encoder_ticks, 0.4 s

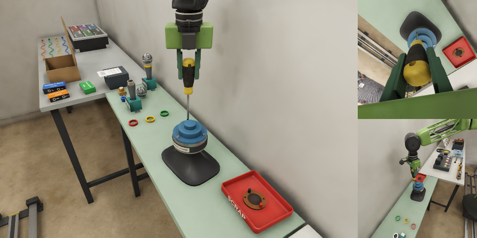R joints 5 45 62 1 72 154, 1033 -84 275, 1 1 -100, 36 -93 0, 32. Torso joints 578. Base. Camera 504 -286 530, 75 33 -57, 39 -92 -2
2106,2563,2758,2054,2866,3797,32,578,0,0,2048

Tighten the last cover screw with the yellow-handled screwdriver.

2105,2564,2744,2049,2883,3746,0,578,0,0,2048
